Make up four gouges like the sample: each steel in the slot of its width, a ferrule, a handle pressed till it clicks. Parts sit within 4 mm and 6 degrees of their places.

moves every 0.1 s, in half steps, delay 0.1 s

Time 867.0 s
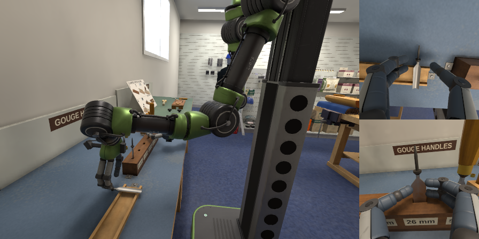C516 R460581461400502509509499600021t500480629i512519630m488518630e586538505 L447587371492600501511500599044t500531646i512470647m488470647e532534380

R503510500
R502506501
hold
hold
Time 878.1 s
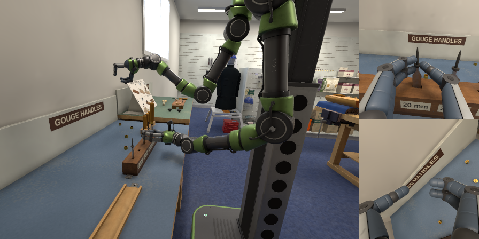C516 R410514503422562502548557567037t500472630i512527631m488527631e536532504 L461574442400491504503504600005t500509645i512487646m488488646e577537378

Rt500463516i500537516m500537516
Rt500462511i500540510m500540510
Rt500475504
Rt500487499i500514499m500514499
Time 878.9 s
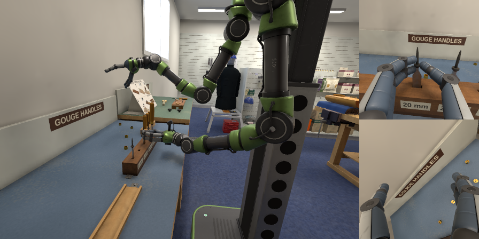C516 R410514503422562502548557567126t500425645i512574646m488574646e536532504 L461574442400491504503504600005t500510646i512487646m488488646e577537378

Lt500501500i500499500m500499500
Lt500502500i500498500m500498500
L506498499499500502500t500503500i500496500m500497500
L520498497497502500500t500504500i500495500m500495500
L522498496t500515499i500488500m500488500
L518498496497502500500t500518499i500485500m500484500
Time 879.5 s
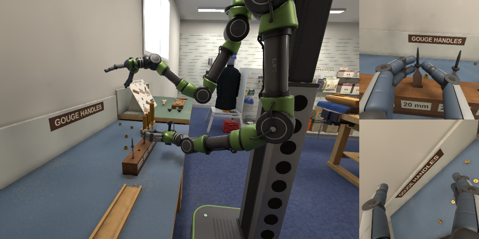C516 R410514503422562502548557567126t500425646i512574646m488574646e536532504 L462574442401491504504505600014t500514646i512483646m488484646e579537377

Li500489500m500488500
Lt500508500
L502500501
hold
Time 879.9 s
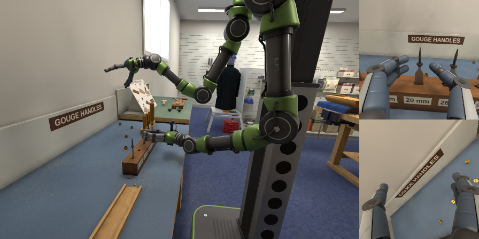C516 R410514503422562502548557567126t500425646i512574646m488574646e536532504 L463574441401491505505506600043t500531645i512471646m488471646e579537376

hold
hold
L501472498
L501446498
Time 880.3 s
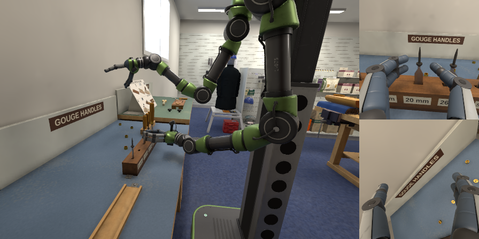C516 R410514503422562502548557567126t500425646i512574646m488574646e536532504 L463573442401491505505506600044t500531645i512470646m488470646e579537376

L501422498
L501414498
L495420487504502498500
L487434471506504495500
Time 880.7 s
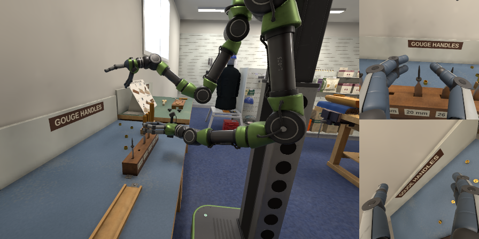C516 R410514503422562502548557567126t500425646i512574646m488574646e536532504 L463560441401491505505505600044t500531645i512470646m488470646e584535373

L476454451509506491500
L468472438508504489500
L460484422507502483500
L452488409505502476500
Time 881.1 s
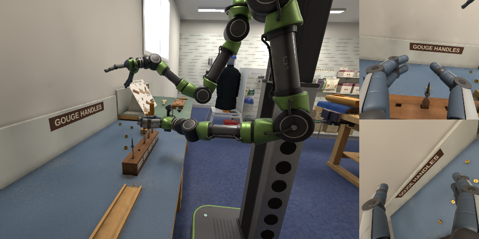C516 R410514503422562502548557567126t500425646i512574646m488574646e536532504 L458554432400496507507500600044t500531645i512470646m488470646e589534377

L447494396502502470500
L445502384500502463500
L445514374499500457500
L449522368497498453500
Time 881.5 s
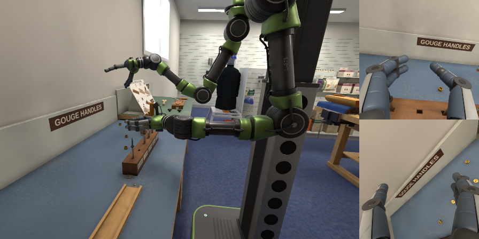C516 R410514503422562502548557567126t500425646i512574646m488574646e536532504 L448554412402517509509497600044t500531645i512470646m488470646e588536388

L456532363496498450500
L463538363494500449500
L470544363494500447500
L476546365494500447500
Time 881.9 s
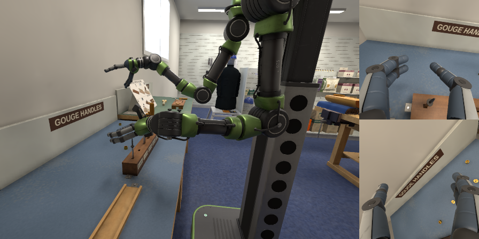C516 R410514503422562502548557567126t500425646i512574646m488574646e536532504 L442560392409541509509498600044t500531645i512470646m488470646e574539393

L481548366493500448500
L485548366494502449500
L491548368494502449500
L494546370494502449500
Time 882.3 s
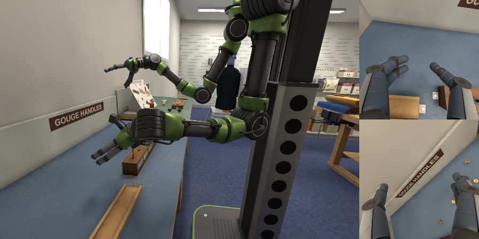C516 R410514503422562502548557567126t500425646i512574646m488574646e536532504 L439570367427568508510498600044t500531645i512470646m488470646e556539387

L498544373493502448500
L501542375493500448500
L505540376493500448500
L507538377493500451500
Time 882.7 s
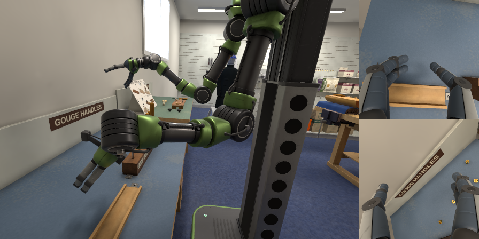C516 R410514503422562502548557567126t500425646i512574646m488574646e536532504 L439578349447585506510499600044t500531645i512470646m488470646e539536375

L509534381493500451500
L510532389493500451500
L510528404493500451500
L510524421492500453500
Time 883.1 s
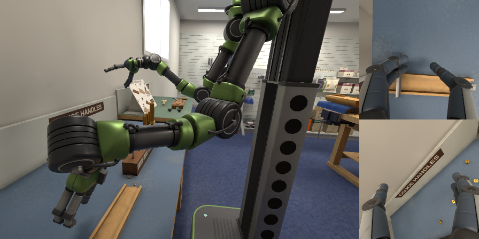C516 R410514503422562502548557567126t500425646i512574646m488574646e536532504 L441584330472596504510499600044t500531645i512470646m488470646e524527362

L508518444493502458500
L507512463496502465500
L504506481
L503502492498500489500
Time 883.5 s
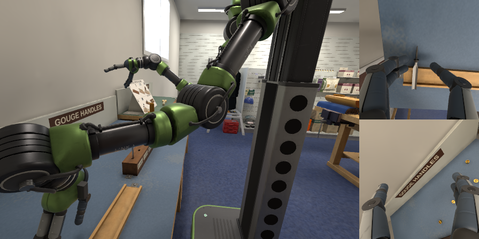C516 R410514503422562502548557567126t500425646i512574646m488574646e536532504 L442587322493600502511499599044t500531645i512470646m488470646e513518354

hold
hold
hold
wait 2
L502514504t500495500i500505500m500505500
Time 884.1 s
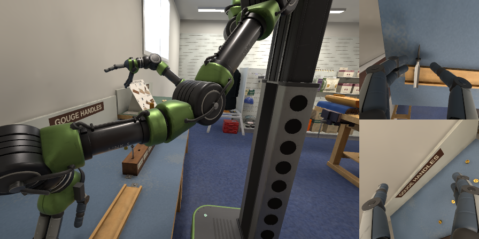C516 R410514503422562502548557567126t500425646i512574646m488574646e536532504 L442587321495600501511500599044t500531645i512470646m488470646e512517354

L502530504499498502500
L502540504t500495500
L503540502t500495500i500504500m500505500
L503526502t500495500i500504500m500505500
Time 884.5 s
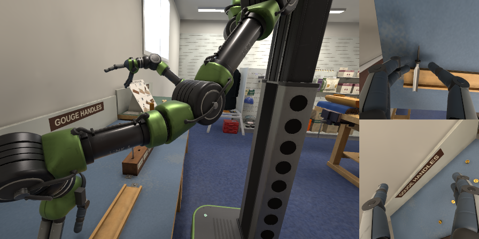C516 R410514503422562502548557567126t500425646i512574646m488574646e536532504 L442592322495600501510500600034t500526645i512475646m488475646e512516353

Lt500495500i500504500
L502502501t500495500i500504500m500504500
Lt500495500i500504500m500504500
Lt500495500i500504500m500504500
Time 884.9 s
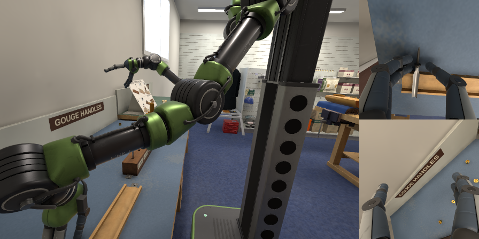C516 R410514503422562502548557567126t500425646i512574646m488574646e536532504 L442595322494600500510500600024t500520645i512479646m488480646e511516353

Lt500495500i500504500m500504500
Lt500495500i500504500m500504500
Lt500495500i500504500m500504500
Lt500495500i500504500m500504500
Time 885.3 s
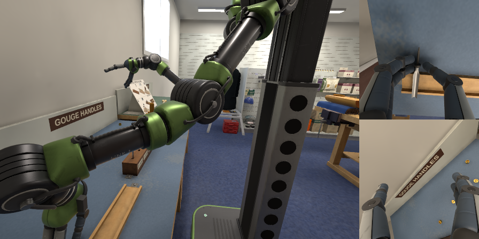C516 R410514503422562502548557567126t500425646i512574646m488574646e536532504 L442595322494600500510500600014t500515645i512484646m488484646e511516353

Lt500495500i500504500m500504500
Lt500495500i500504500m500505500
Lt500501500i500505500m500499500
Lt500496498i500502499m500503499
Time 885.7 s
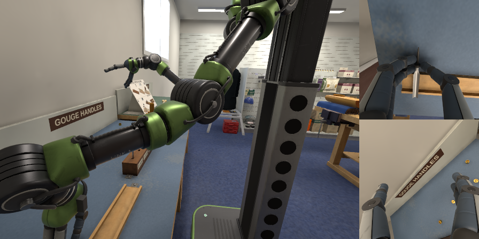C516 R410514503422562502548557567126t500425646i512574646m488574646e536532504 L442595322494600500510500600007t500511646i512487647m488487647e511516353

Lt500492496i500505497m500506497
Lt500488495i500506497m500509497
hold
R497504510498502496500t500508500i500491500m500491500 L502484504500500503500i500507498
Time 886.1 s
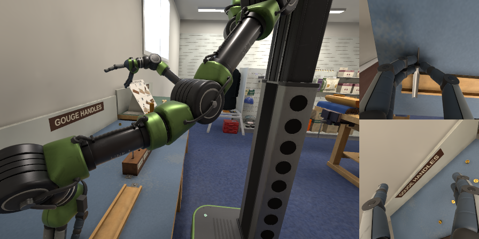C516 R410514503422562502548557567126t500425646i512574646m488574646e536532504 L442595322494600500510500600005t500510645i512487646m488487646e511516353

R489518526494508488500t500512500i500488500m500487500 L500464507501500508500i500508497m500508497
R479532546491514479500t500511500i500488500m500488500 L498444520502500518500t500491496
R472546563488520469500t500511500i500489500m500489500 L495436541502500528500
R469552574487524463500t500511500i500489500m500488500 L492432566503500537500
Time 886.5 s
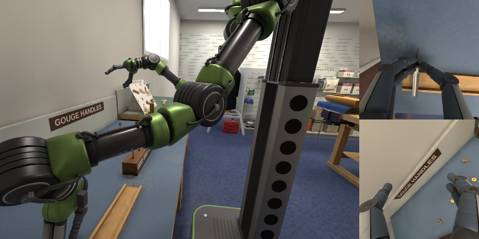C516 R407517507427568504555555563108t500436646i512562647m488562647e532530506 L441590323488599501510500600005t500509645i512487646m488487647e517521357

R469556578486526461500t500511500i500489500m500488500 L489430591504502542500
R470556577485528460500t500510500i500489500m500489500 L488430607506502546500
R471556575485528462500t500511500i500489500m500488500 L489432615505500548500
R474554575485528462500t500511500i500489500m500488500 L493432620506500551500
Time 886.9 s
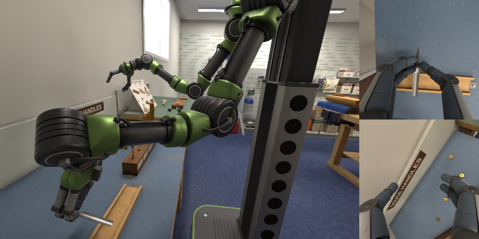C516 R402527519445583507574545549083t500449646i512549647m488548647e522524510 L439578337465594503510500599005t500509645i512487646m488487647e530531368

R476554574485528462500t500511500i500489500m500488500 L496434623506498551500
R479552574485530462500t500511500i500488500m500488500 L500432623506498551500
R480552572485530462500t500511500i500488500m500489500 L503432623504498550500
R482550570487530463500t500511500i500494500m500495500 L506430622504500550500
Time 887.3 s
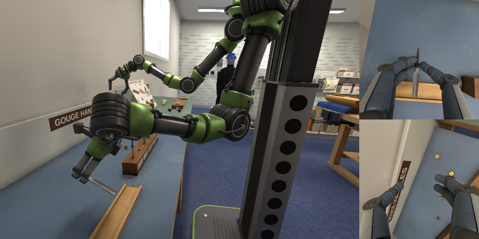C516 R398537532465594506589531532056t500462646i512536647m488534647e512516515 L437567357441580505509501600005t500509645i512487646m488487647e545538380

R483548569487530463500t500506500i500494500m500495500 L509430622506500551500
R482544563488530465500t500502499i500498499 L513428620506500551500
R482538553490530469500t500505498i500494499m500494499 L517426618506500551500
R483530542493528473500t500501500i500498500m500499500 L521424616506500551500
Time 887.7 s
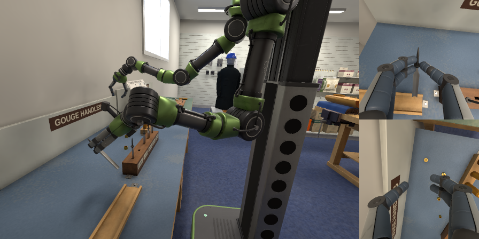C516 R395545543487599503598513514042t500470646i512530647m488529647e501503520 L438555378421561506508501600005t500509645i512487646m488487647e561539389

R485524528494526478500t500501500 L526422615506500551500
R490514517496520485500 L532422614507500549500
L541422611505500548500
L552422609505502548500
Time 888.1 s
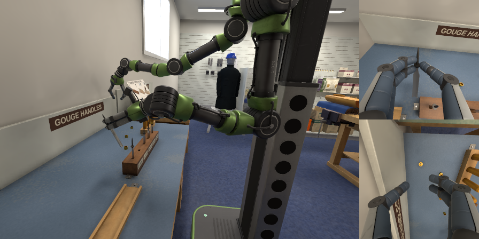C516 R393550548500600500600500499040t500471645i512528647m488528647e494491523 L442540399406533507507500600005t500509645i512487646m488487647e577538392

R501498498 L563424604505502545500
L571428597504502542500m500509496
L573434587505504538500
L566444572504504532500
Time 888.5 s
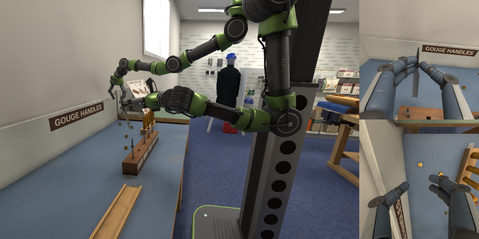C516 R393549548500600500600500499040t500471645i512528647m488528647e493490523 L451529414401512508508500600005t500509645i512487646m488488646e592534387

L556452555501504526500
L542466537502502518500
L525480520
hold
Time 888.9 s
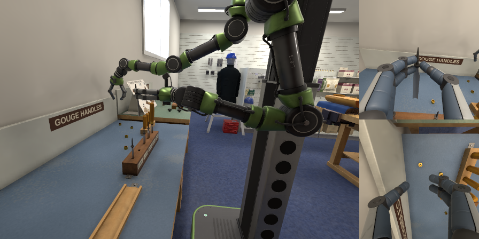C516 R392550548500600500600500499040t500471645i512528647m488528647e493490523 L460522423400498509509500600005t500509645i512487646m488488646e598532380

hold
hold
hold
R503500500 L503502500
R503510500e497506500 L503510500e496512502
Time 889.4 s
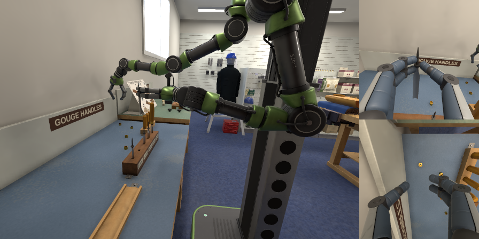C516 R392550548500600500600500499040t500471645i512528647m488528647e493490523 L461521424400497509509500600005t500509645i512487646m488488646e598532380

R503524500e497520500 L503524500e496528502
R504540498e497538500 L501540498e496544502
R504552498e497546500 L501554498e496552502
R503562500e497548500 L501564498e499554502
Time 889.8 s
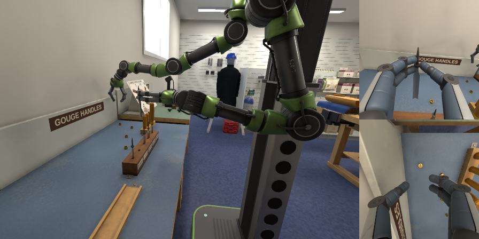C516 R393556548500600500600500499040t500471645i512528647m488528647e493495523 L460527424400497509509500600005t500509645i512487646m488488646e598537380

R503560500e497548500 L503564500e499554502
R503556500e497548500 L503558500e499554502
R501552498e497548500 L503554500e497554500
R502552497e497548500 L501552498e496556502
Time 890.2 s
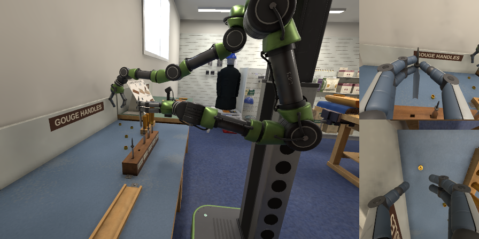C516 R393567548500600500600500499040t500471645i512528647m488528647e493504523 L461538424400497509509500600005t500509645i512487646m488488646e598546380

R502550497e497550500 L501550498e496556502
R503548500e497550500 L501550498e496556502
R503552500e497550500 L503552500e497556500
R503550500e497550500 L503552500e497556500
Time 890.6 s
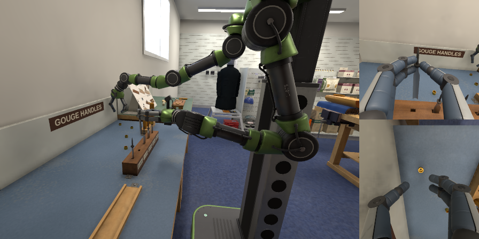C516 R392575548500600500600500499040t500471645i512528647m488528647e493513523 L460546424400497509509500600005t500509645i512487646m488488646e598555380

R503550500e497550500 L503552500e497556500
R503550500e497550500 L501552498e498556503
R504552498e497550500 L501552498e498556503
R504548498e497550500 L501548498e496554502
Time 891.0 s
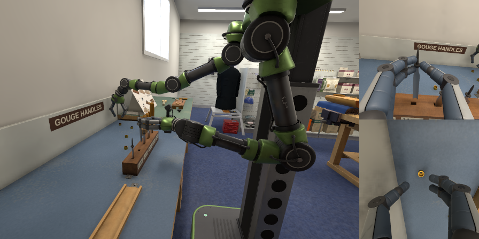C516 R392583548500600500600500499040t500471645i512528647m488528647e493522523 L460555424400497509509500600005t500509645i512487646m488488646e598564380

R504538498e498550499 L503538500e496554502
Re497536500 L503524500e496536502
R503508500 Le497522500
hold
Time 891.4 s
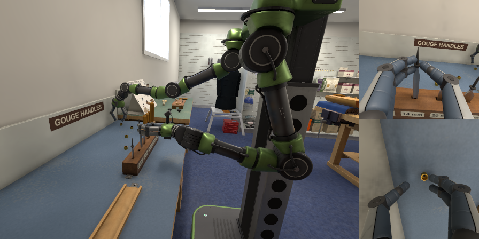C516 R393588548500600500600500499040t500471645i512528647m488528647e493529523 L460560424400497509509500600005t500509645i512487646m488488646e598570380

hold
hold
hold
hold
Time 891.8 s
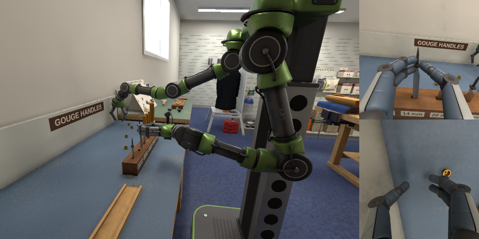C516 R393588548500600500600500499040t500471645i512528647m488528647e493529523 L461560424400497509509500600005t500509645i512487646m488488646e598571380

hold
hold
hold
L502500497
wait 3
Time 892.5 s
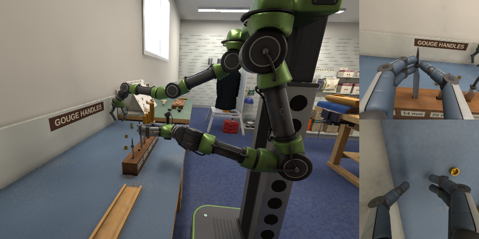C516 R393589548500600500600500499040t500471645i512528647m488528647e493529523 L461560424400497509509500600005t500509645i512487646m488488646e598571380

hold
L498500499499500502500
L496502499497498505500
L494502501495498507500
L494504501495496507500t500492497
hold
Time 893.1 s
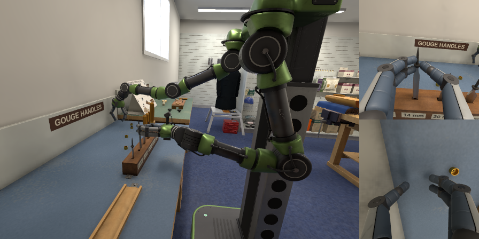C516 R393589548500600500600500499040t500471645i512528647m488528647e493529523 L459561424401494508508502600005t500509645i512487646m488488646e597571380

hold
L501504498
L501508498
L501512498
